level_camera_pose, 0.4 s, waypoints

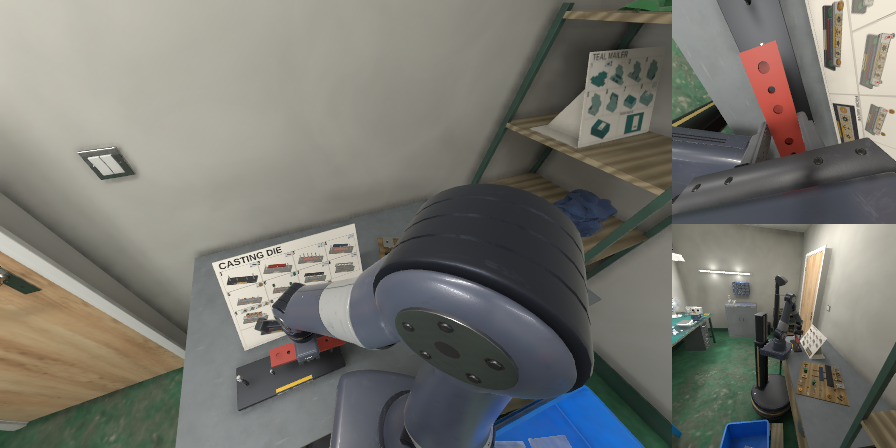R -71 625 185, 1 100 0, -29 0 96, 40. Base. Head 9 45. Camera 765, 0 71 71, 100 0 0
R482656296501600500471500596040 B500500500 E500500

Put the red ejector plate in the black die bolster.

R468668289500600500470500595030
